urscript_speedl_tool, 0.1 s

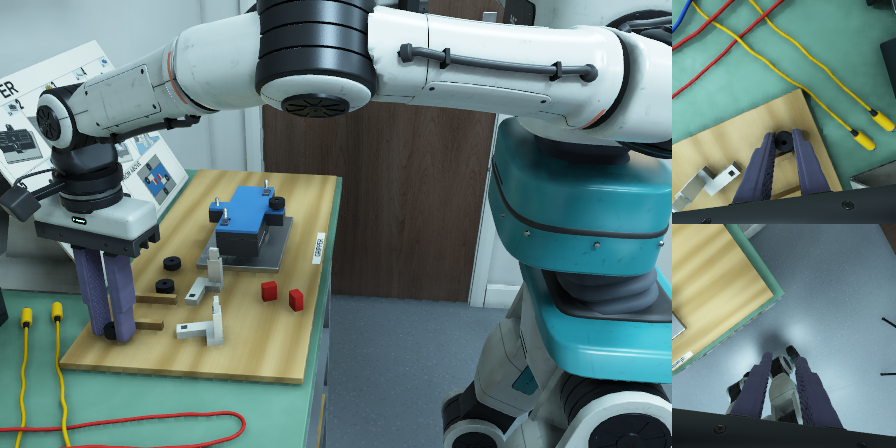R 101 260 1077, 0 100 0, 74 0 67, 31. L -256 441 587, 0 100 -1, -94 0 33, 23. Base. Camera 469, 1 45 89, 100 -3 0

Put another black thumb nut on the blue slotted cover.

speedl(in_tool([0.000, 0.000, 0.000, 0.00, 0.00, 0.00]), a=5) # right
rq_move(192) # right
speedl(in_tool([-0.031, 0.002, -0.130, 0.00, 0.00, 0.00]), a=5) # left
rq_move(255) # left
set_base([0.000, 0.000, 0.00])
